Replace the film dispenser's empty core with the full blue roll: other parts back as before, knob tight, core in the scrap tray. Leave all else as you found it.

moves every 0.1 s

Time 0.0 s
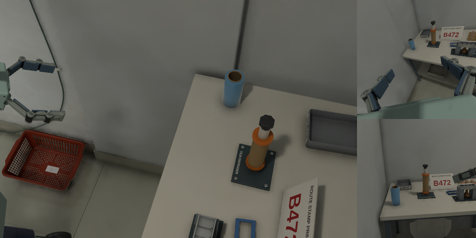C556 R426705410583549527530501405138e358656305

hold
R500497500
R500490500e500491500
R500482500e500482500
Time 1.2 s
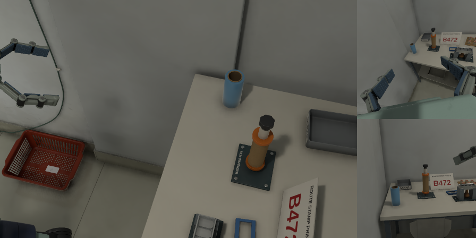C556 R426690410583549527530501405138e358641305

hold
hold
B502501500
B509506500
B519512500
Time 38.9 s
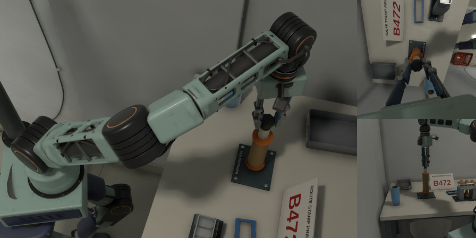C556 R552718398500600500402500479036e478668353

R498500500500446500500
R498500500500446500500
R497500500500447500500
R497500500500447500500
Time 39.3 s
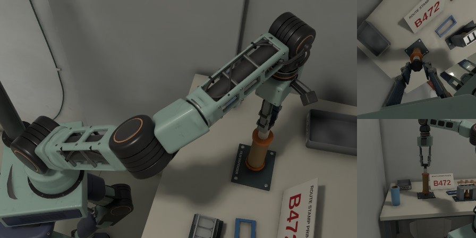C556 R552718398501600500447501415036e481672351

R497500500499447501500
R497500500499447502500
R497500499500448502500
R497500499500451501500
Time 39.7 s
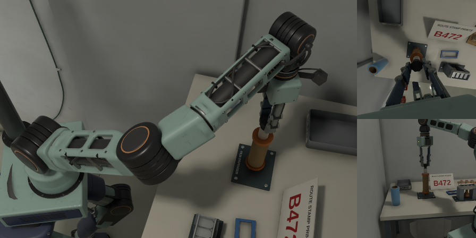C556 R553718398501600501523501403036e484677349

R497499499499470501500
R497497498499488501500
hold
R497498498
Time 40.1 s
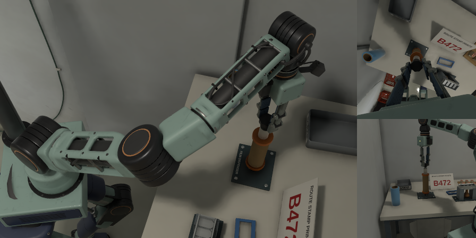C556 R552718398501600501541500409036e484678349

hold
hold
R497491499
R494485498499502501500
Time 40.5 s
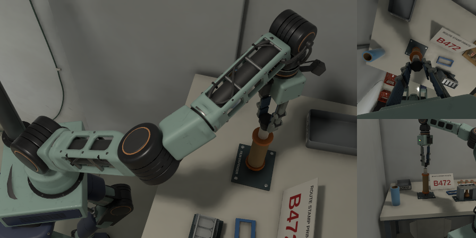C556 R552716398500600500541500409036e484677350

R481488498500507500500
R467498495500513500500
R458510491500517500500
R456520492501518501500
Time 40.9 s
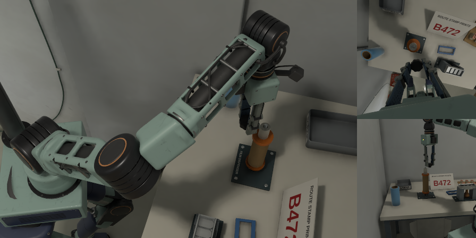C556 R537716395501600499522499403037e476673341

R459530492501519501500
R463535492501520501500
R470540493501520501500
R476545494501520501500e484506481
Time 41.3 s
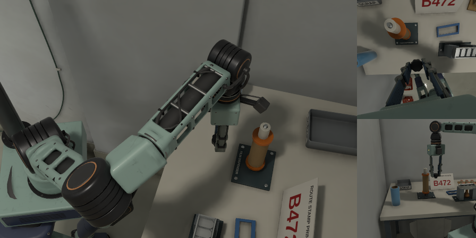C556 R523733392501600500493500400036e463672328

R483549494500519501500e491509484
R489551494500517501500
R494554495501516501500
R497552496501513500500
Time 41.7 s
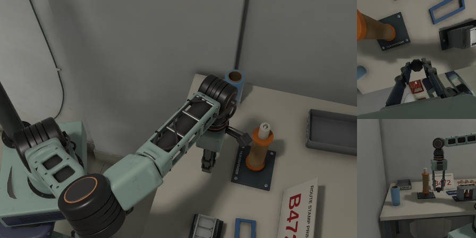C556 R518755389499600500468500405036e461676323

R498546498500508499500
R499541499500504499500
R500528500e507513497
R500518500
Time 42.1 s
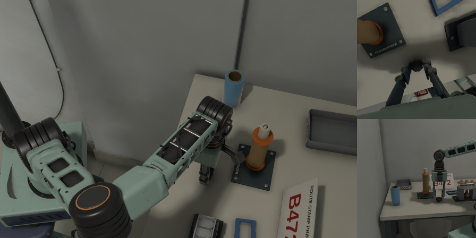C556 R518771389500600500462500407036e464682321

R500508500500500500500
hold
R500500500
hold
hold
R500501500
R500502500
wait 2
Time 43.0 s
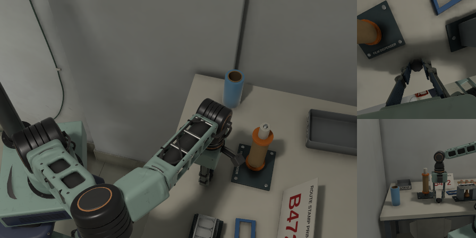C556 R518772389500600500462500407036e465683321

R500502500500500500520
hold
R500502500
hold
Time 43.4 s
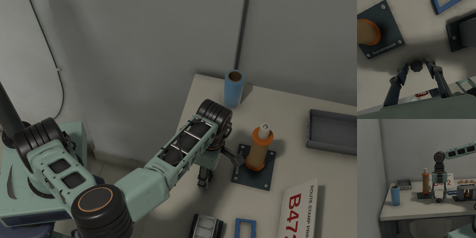C556 R518773389500600500462500407056e465683321

hold
hold
R500491500
R501476501499500499500
R505463503498500495500
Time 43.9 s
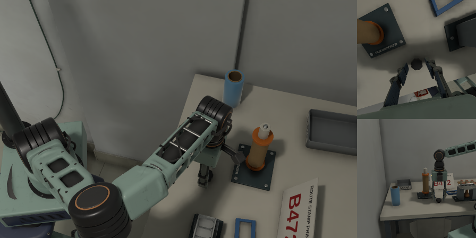C556 R518768389501600500462500407056e463681322

R512458505496500490500
R517457508494499486500e489473515
R519461510493499483500e490474517
R519466511493499482500e490474518
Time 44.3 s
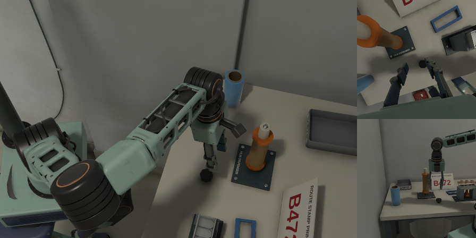C556 R524752392517598493463500407056e458669328

R519468510493499482500e490476518
R519467510493498482500e489478519
R519466510493498482500e489479519
R519466510493499482500e490480519
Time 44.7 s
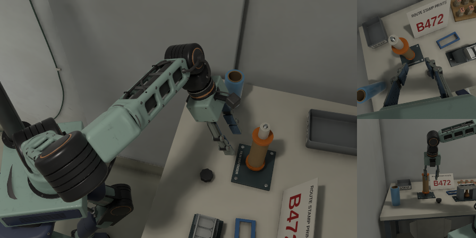C556 R533736397546587483465500406056e454659336

R520467510493499482500e491481520
R524476507494499483500e495486518
R531489502495499486500e503493516
R531503498497499491500e510499511
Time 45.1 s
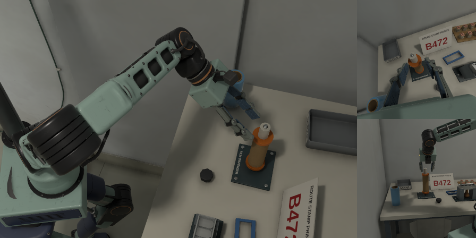C556 R543725400566571476467500406056e452653344

R526512495499499495500e513504504
R515513495
R506507497
hold
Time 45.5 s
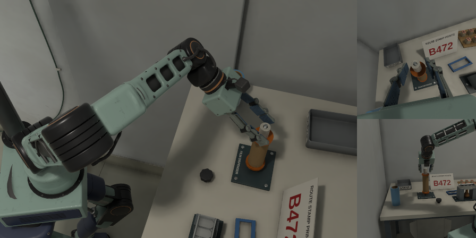C556 R551729398569568476467500406056e456655345

hold
hold
hold
R499502500500500500460
R499502501500500500460
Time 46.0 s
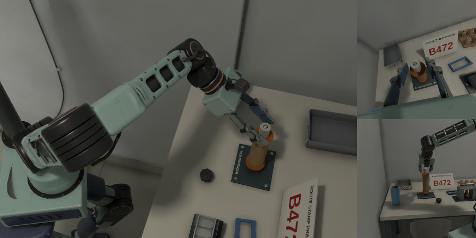C556 R551730398569568476467500405053e456655345

R499502501500500500460
R500500500500500500460
R500500500500500500464
hold
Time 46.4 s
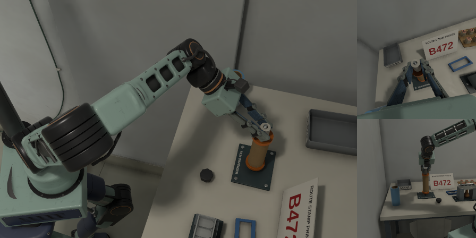C556 R551730398569568476467500405025e456655345

R500500500
hold
hold
R500486500
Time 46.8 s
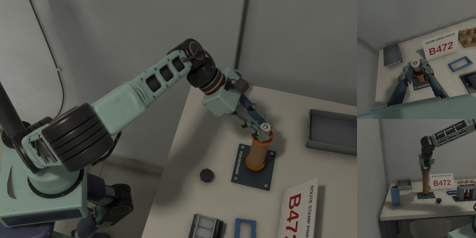C556 R551729398569568476467500405025e456655345

R500472500
R500465500e489496499
R499467501e492497499
R492489507
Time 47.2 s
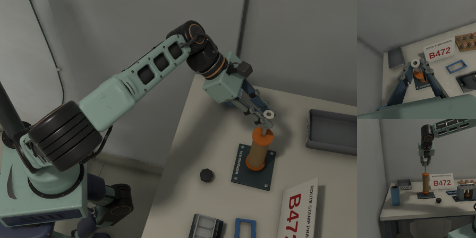C556 R550715399569568477467501405025e452653344

R484515516
R480536522499499500500
R478546522e514500515
R478548522e519503515
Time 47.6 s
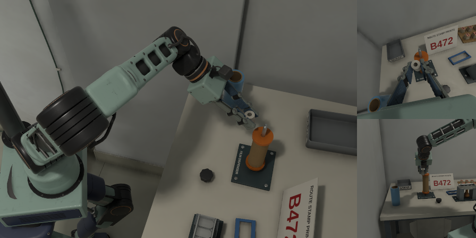C556 R541731408569568476468500405025e455651350

R478548522501499500500e522505518
R479547522e526508520
R479548521500498501500e531512522
R480549520e536517523
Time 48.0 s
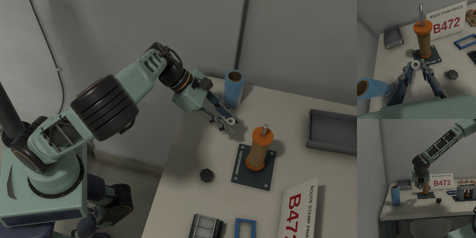C556 R532752417570568478470500405025e466655360

R483547517
R489544511
R495538505
R499528501
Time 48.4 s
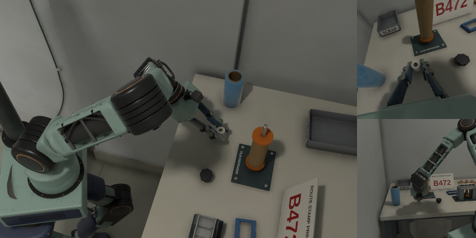C556 R528770421570568478470500405025e481665369

R500517500
R500508500
hold
hold
R499502500501499501540
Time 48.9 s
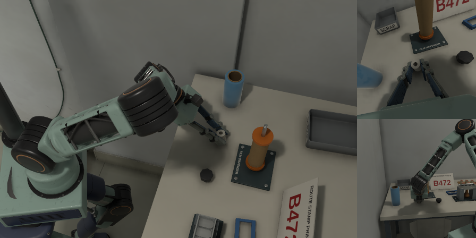C556 R528773421570568478470500405025e484668370

R499502500501499501540
R500502500500500500540
R501500500500500500540
R500499500500500500535
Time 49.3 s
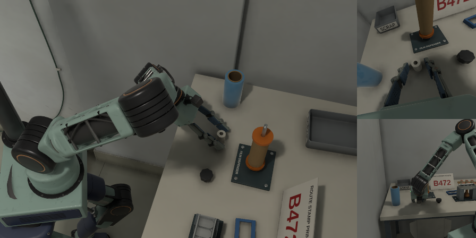C556 R528774421570568479471500404059e484668370

hold
hold
hold
R495494501
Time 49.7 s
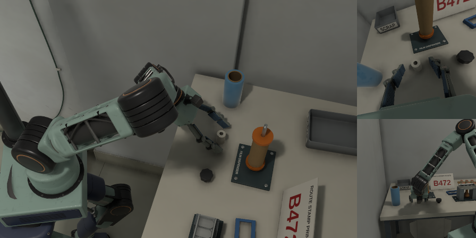C556 R528773421570568479471500404080e484668370

R486484504
R486471501
R496461492500501500500
R508455484500502499500
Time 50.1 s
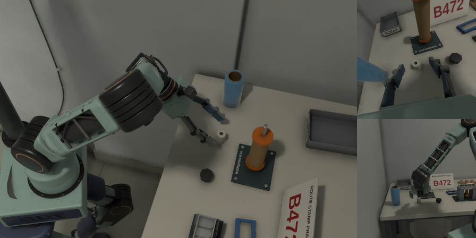C556 R524762420570568478470500405080e474659367

R516455480e461478474
R520456478499501498500e464484474
R522457476e467488476
R522458477499501498500e471492478
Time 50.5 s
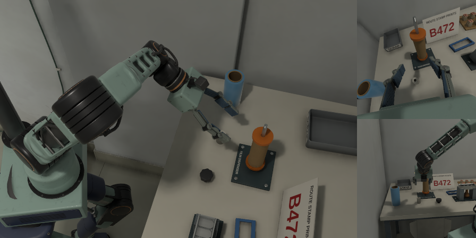C556 R532742411571567477469500405080e458651355

R522459477e477497480
R526470478499501498500e487501484
R531490480e502506490
R531505484e512509495
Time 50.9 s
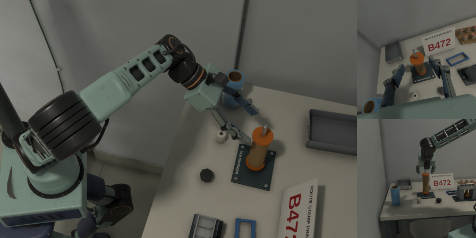C556 R543730402572565476468500405080e453651348

R525512489
R514511495
hold
hold
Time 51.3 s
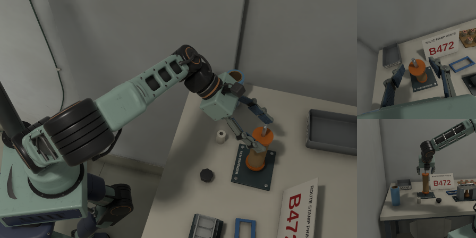C556 R551734398572565475468500405080e457654347

hold
hold
hold
R500501500500500500460
R500501500500500500460
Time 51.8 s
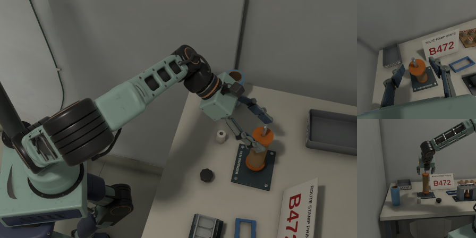C556 R551734398572565475468500405080e457654347

R500500501500500500460
R500500501500500500460
R500500500500500500460
R500500500500500500490
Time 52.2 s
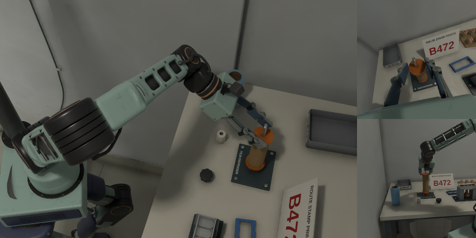C556 R551734399572565475468500405053e457654347

R500500500500500500490
R500500500500500500490
hold
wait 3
R500488500
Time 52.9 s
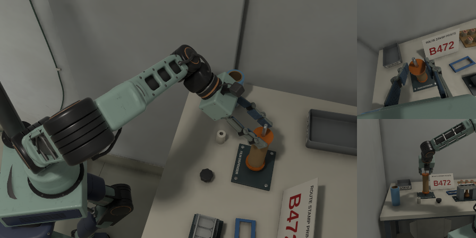C556 R551733399572565475468500405052e457654347

R500474500
R500466500e486494498
R500463499e487495498
R501462499e488495499
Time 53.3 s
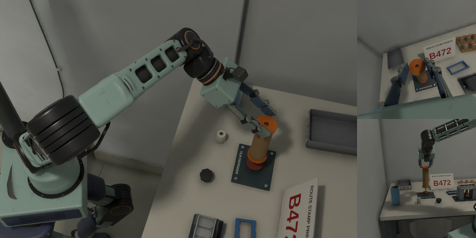C556 R551718398572565476468500405052e451651346

R500464503e491495501
R500473517500497499500e499496506
R502487532500494499500e507497512
R506509539500493499500e517500517
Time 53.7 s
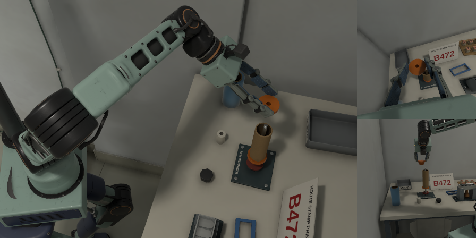C556 R551709408573565479473500404052e450649349

R511528538500493500500e525505518
R514541531500494500500e530511516
R516547522500495500500e533516512
R517550515e535520509
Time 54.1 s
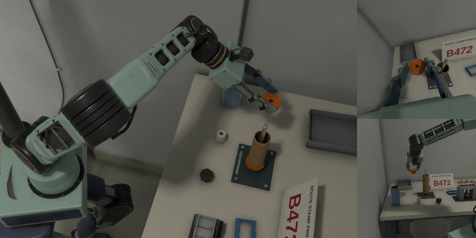C556 R557727420575564484480499402052e463654357

R517550511501498500500
R518551510
R518552509
R515549507500499500500
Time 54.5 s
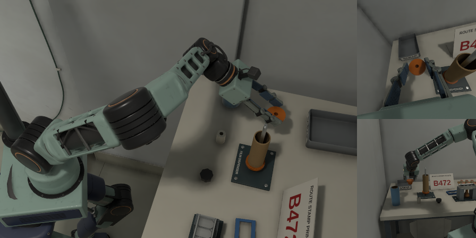C556 R565749424575564485481500402052e478664361

R511549505
R507544503501499500500
R503537501
R500527500
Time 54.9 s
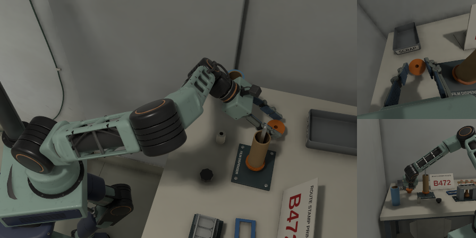C556 R568767426575564487482500402052e488676364

R500516500
R500507500
R500502500
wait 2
R499502500500500501523
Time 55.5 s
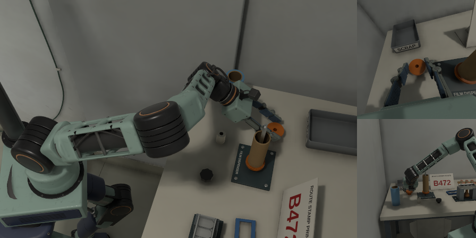C556 R568769426576564487482500402052e490678364

hold
hold
hold
hold
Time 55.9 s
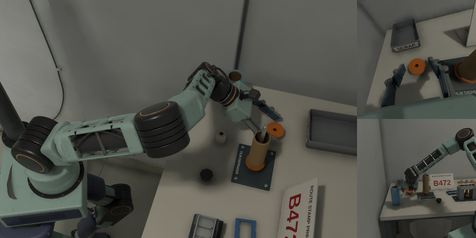C556 R568770426575565487482500402076e490678364

hold
R495495501
R485487502
R474480500
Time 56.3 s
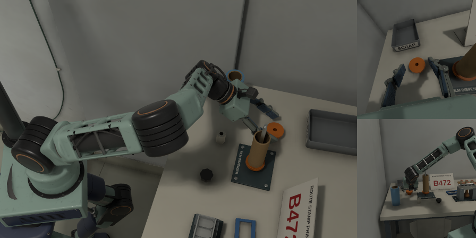C556 R565767426575565487483500402076e489676364

R466477495500501500500
R463476488500502500500
R464477480500503501500
R469475474500504501500
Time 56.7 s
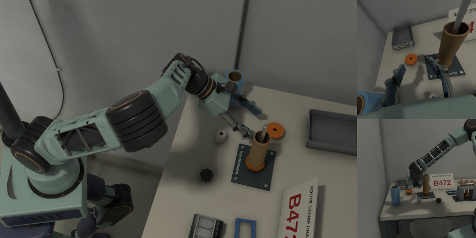C556 R549757421575565485480500402076e477664360

R475471470500506501500e462474482
R484469468500507502500e462478482
R492466465500508502500e461480483
R503476468500507501500
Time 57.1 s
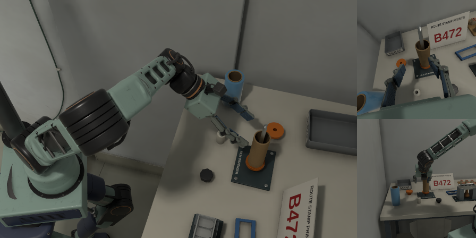C556 R542743407572566479471501404076e460654352

R517498475500504501500
R524512482500503501500
R520515490
R511510496
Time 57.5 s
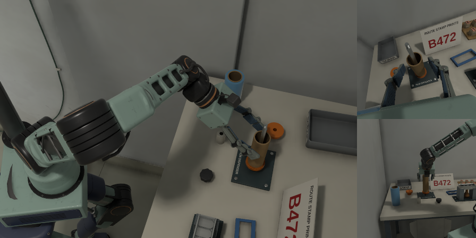C556 R549745399570567476467500406076e462656349

R505505498
hold
R500500500
hold
hold
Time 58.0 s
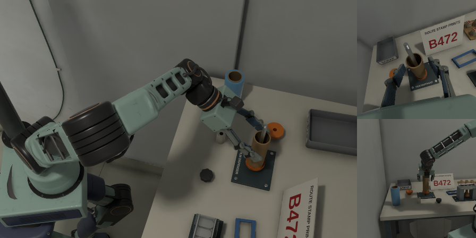C556 R551747399570567476467500406076e463657348

hold
R501499499500500500465
R501498499
hold
hold
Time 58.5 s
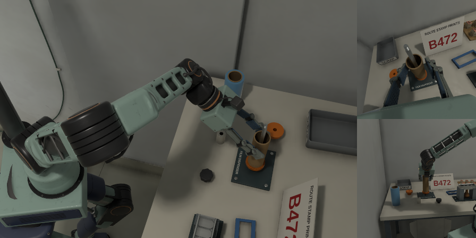C556 R551746398570567476467500406050e463657348

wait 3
R500500500500500500497
hold
hold
R501499493508500501500
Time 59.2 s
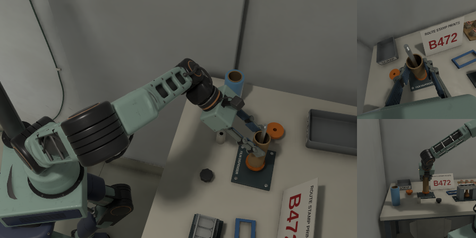C556 R551746398570567476467501406042e463657348

R501498488514500501500
R495498491509500494500
R490499501498501487500e499496505
R490499508488501489500e514494525
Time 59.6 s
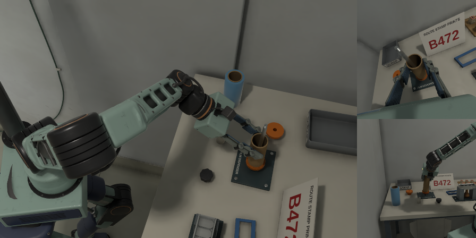C556 R549745397577561481468511406042e458657342

R495498512483501495500
R502498513484501504500
R509498510487501511500
R513498503495501516500
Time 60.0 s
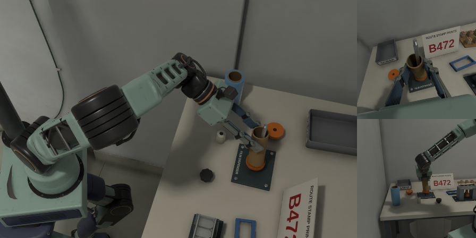C556 R551745401571562467467488406042e467656356

R514498497504501517500
R509497490512501512500
R505497487516500505500
R498498487516500495500e476502465
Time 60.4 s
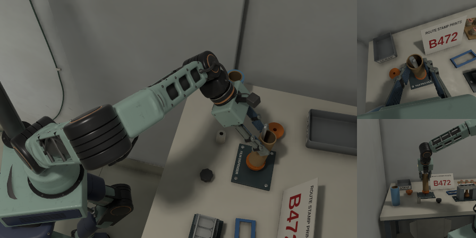C556 R554744397561576479467501406042e464658347

R492499489513501487500e473498473
R487500494505501483500e480493492
R486500501496501483500e495490511
R490500508488501488500e512491528
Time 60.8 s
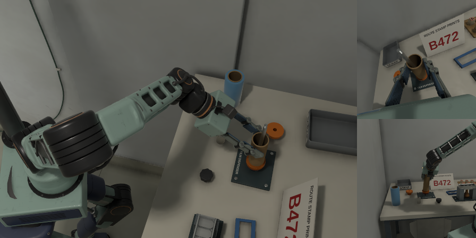C556 R549744396577561481468511406042e457656343

R495500512483501495500e522495538
R502498513483501504500
R509498510487501511500
R513498504495501516500
